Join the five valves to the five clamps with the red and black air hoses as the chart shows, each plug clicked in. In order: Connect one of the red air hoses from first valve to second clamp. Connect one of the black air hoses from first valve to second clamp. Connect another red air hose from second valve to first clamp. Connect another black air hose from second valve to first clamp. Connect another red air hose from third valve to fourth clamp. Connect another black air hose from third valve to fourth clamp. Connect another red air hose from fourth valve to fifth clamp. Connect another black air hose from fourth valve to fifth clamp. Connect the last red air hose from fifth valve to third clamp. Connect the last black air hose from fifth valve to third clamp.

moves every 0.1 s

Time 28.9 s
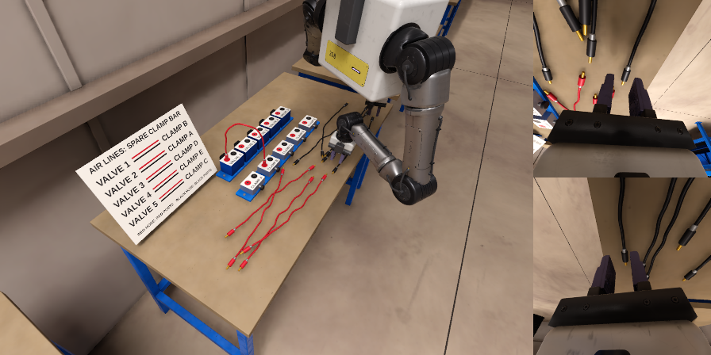C546 R642707565508599506408506538027e567646602 L583708480492600497585505448026e624670408

R506512514505505505500 L506508499493502497500
R503508507503503503500 L503505499495501498500
R501505504 L501503499
hold
R500501500501500500500
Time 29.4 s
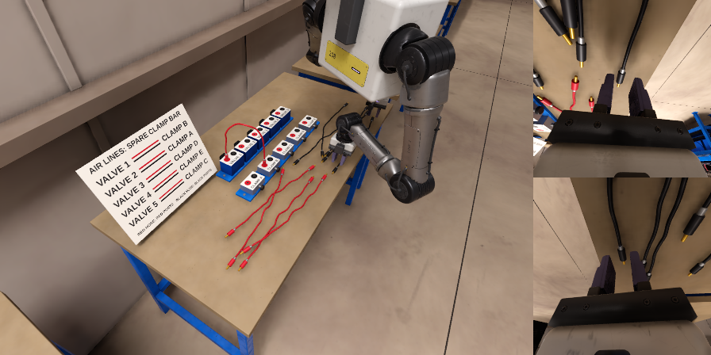C546 R643710568505599509409500542027e571646602 L584710479495599492585500447026e623671410

L500500500
hold
hold
hold
R502506502500501500500 L498507497499502500500
R504513504500502500500 L497514494499504500500
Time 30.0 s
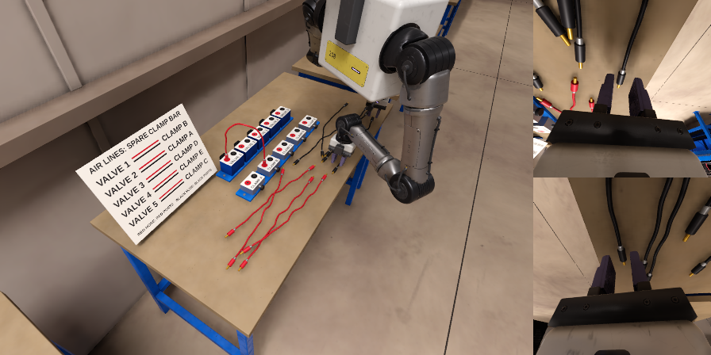C546 R644712569505599510410500543027e571647601 L583712479494599491584500445026e623671410

R503519503500502500500 L498519494
R501520501 L499520497
R500517500 L500516500
R500511500 L500511501
R500507500 L500507501
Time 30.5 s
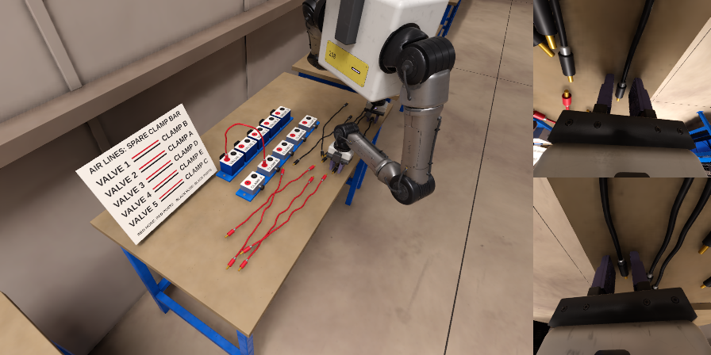C546 R645720569505599510410500544027e572649599 L583720477494599491583500444026e623670409

R500504500 L500504500
L500502500
hold
R500503500500500500500
hold
R500503500500500500474 L500502500500500500474
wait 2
